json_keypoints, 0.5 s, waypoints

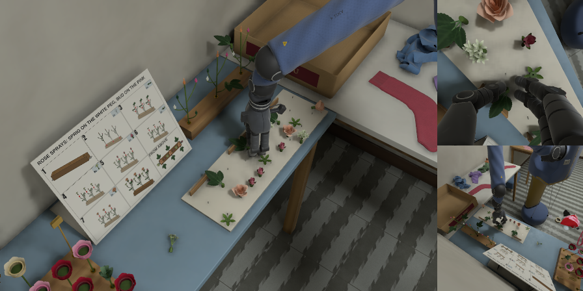R 315 -874 37, 6 1 -100, 11 99 2, 15, tips 0 -19 176, 15 18 178, -15 19 179. Base. Camera 730 -60 1183, -22 -58 -78, -94 35 0
{"arm": {"points": [308.1, -874.8, 156.6, 312.8, -891.1, 36.5, 316.8, -856.3, 37.0], "thumb": [0.0, -19.3, 176.5], "index": [15.2, 17.6, 178.1], "middle": [-15.2, 18.7, 178.7]}, "base": [0.0, 0.0, 0.000]}

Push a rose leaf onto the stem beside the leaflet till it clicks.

{"arm": {"points": [305.1, -871.5, 164.6, 309.7, -888.2, 44.5, 313.8, -852.7, 45.0], "thumb": [0.0, -19.7, 176.4], "index": [15.2, 18.1, 178.1], "middle": [-15.2, 18.2, 177.7]}}
